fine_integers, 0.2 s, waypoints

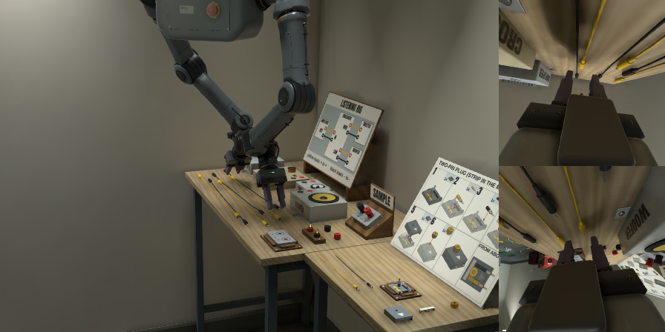R 22 -225 871, -40 -40 -83, 71 -71 0, 34. L 349 115 863, 49 52 -70, -73 69 0, 34. Base. Camera -1812 -1038 1580, 86 43 -27, 45 -89 0
2170,-22471,87067,25896,10744,-8028,3435,34894,11538,86297,-9425,21919,3932,3412,0,0,0

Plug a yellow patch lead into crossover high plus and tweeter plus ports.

2426,-22500,86452,25289,10592,-8899,2035,34947,11472,85146,-9526,21911,3945,2011,-44,32,-3
